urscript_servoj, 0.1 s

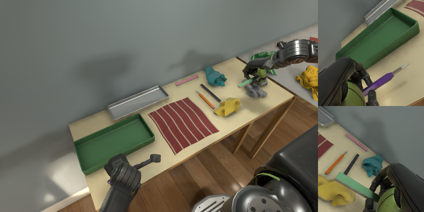R joints 91 76 -87 132 62 -73 60, 420 -278 960, -1 0 -100, 100 -1 -1, 6, tips 17 30 107, 19 57 108, 6 45 65, -10 42 57, -22 41 52. L joints 94 93 -118 129 -138 47 -122, 373 365 834, -1 0 -100, -100 -3 1, 2, tips 17 -34 106, 18 -58 108, 6 -44 65, -10 -42 57, -22 -41 52. Torso joints 380. Base. Camera 53 390 1515, 59 -32 -74, -50 -87 -2
servoj([1.5890, 1.3261, -1.5175, 2.2971, 1.0794, -1.2789, 1.0501]) # right
rq_move(239) # right
set_thumb([0.017, 0.030, 0.107]) # right
set_index([0.019, 0.057, 0.108]) # right
set_middle([0.006, 0.045, 0.065]) # right
set_ring([-0.010, 0.042, 0.057]) # right
set_little([-0.022, 0.041, 0.052]) # right
servoj([1.6350, 1.6154, -2.0610, 2.2538, -2.4162, 0.8196, -2.1261]) # left
rq_move(249) # left
set_thumb([0.017, -0.034, 0.106]) # left
set_index([0.018, -0.058, 0.108]) # left
set_middle([0.006, -0.044, 0.065]) # left
set_ring([-0.010, -0.042, 0.057]) # left
set_little([-0.022, -0.041, 0.052]) # left
set_torso([0.380])
set_base([0.000, 0.000, 0.0000])

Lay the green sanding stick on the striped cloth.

servoj([1.5615, 1.2102, -1.5204, 2.3087, 1.0114, -1.3252, 1.1636]) # right
rq_move(249) # right
set_thumb([0.017, 0.032, 0.105]) # right
set_index([0.019, 0.052, 0.106]) # right
set_middle([0.006, 0.045, 0.064]) # right
set_ring([-0.011, 0.042, 0.058]) # right
set_little([-0.021, 0.040, 0.052]) # right
rq_move(255) # left
set_thumb([0.018, -0.036, 0.105]) # left
set_index([0.019, -0.054, 0.106]) # left
set_little([-0.021, -0.040, 0.053]) # left
set_base([0.000, 0.000, 0.0001])
